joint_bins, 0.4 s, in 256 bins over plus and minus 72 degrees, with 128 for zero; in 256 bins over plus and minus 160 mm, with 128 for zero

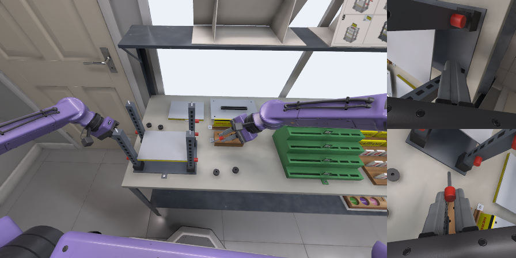R joints 132 32 30 110 -4 -30 62, 498 -80 142, 11 60 -79, 70 52 49, 15. L joints 134 79 31 105 -30 -73 30, 454 323 117, 3 -57 -82, -5 82 -57, 0. Torso joints 740. Base. Head 6 52. Camera 125 8 650, 62 6 -78, 10 -99 0

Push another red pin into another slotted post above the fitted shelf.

115 151 139 139 137 131 118 1 128 128 128 128 128 128 128 0 128 128 128 128 128 128
